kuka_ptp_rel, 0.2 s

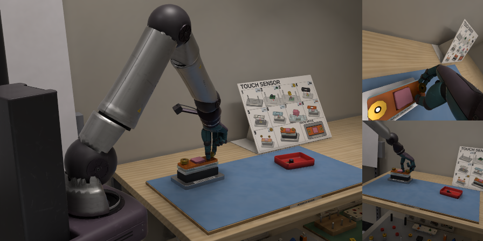R joints 21 35 30 101 -8 15 -19, 593 78 95, -2 -1 -100, 90 43 -2, 31, tips 15 24 124, 24 70 125, 7 70 125, -10 40 66, -21 39 59. Torso joints 688. Base. Camera -451 -729 571, 72 64 -26, 66 -75 -1

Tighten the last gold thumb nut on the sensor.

PTP_REL {A1 8.03, A2 8.87, A3 11.32, A4 -6.76, A5 -0.26, A6 12.86, A7 -21.68}
GRIP(31.0)
